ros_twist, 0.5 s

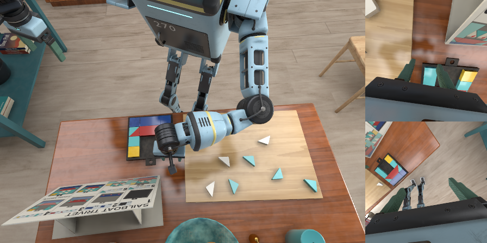R 461 -294 408, 0 0 -100, 0 -100 0, 110. L 536 162 81, 1 0 -100, 35 -94 0, 54. Camera 748 328 918, -40 -20 -89, -41 91 -2

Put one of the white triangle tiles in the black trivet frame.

right_twist: {linear: {x: 0.000, y: 0.000, z: 0.000}, angular: {x: 0.00, y: 0.00, z: 0.00}}
right_gripper: {position: 0.110}
left_twist: {linear: {x: 0.029, y: 0.231, z: -0.002}, angular: {x: 0.00, y: 0.00, z: -0.21}}
left_gripper: {position: 0.054}
